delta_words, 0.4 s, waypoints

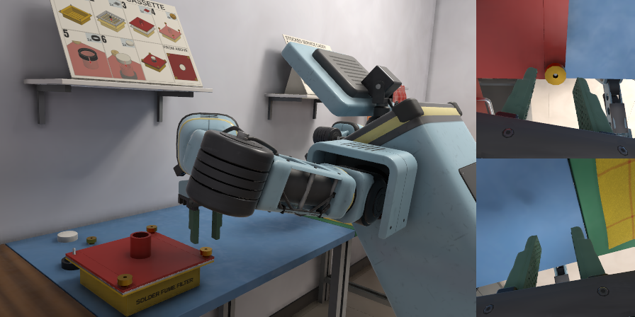R 298 320 1278, 1 100 0, 73 -1 68, 35. L -59 293 811, 0 100 0, 81 0 58, 42. Base. Camera 410, 1 15 99, 100 -4 0

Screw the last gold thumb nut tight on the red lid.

R right 0 tipaway 0 L left 1 up 3 away 1 ccw 2 B500500500
